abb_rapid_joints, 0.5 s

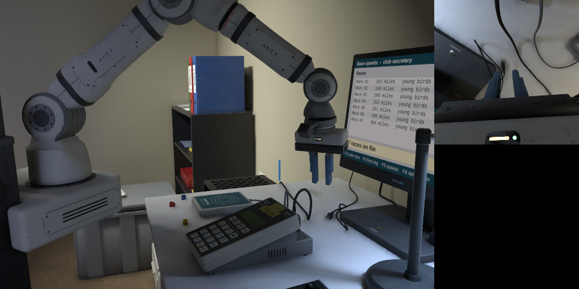R joints 67 45 82 10 49 -71, 343 -578 111, 15 -1 -99, 4 100 0, 21. Torso joints 443. Camera -504 -784 351, 85 50 -18, 50 -87 -2
MoveAbsJ [66.7,45.3,82.2,10.5,49.0,-71.2], vmax, fine, tool0;
g_MoveTo 21.0;
Set_torso [443.0];

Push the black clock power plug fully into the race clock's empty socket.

MoveAbsJ [65.0,51.3,77.4,11.6,47.0,-70.3], vmax, fine, tool0;
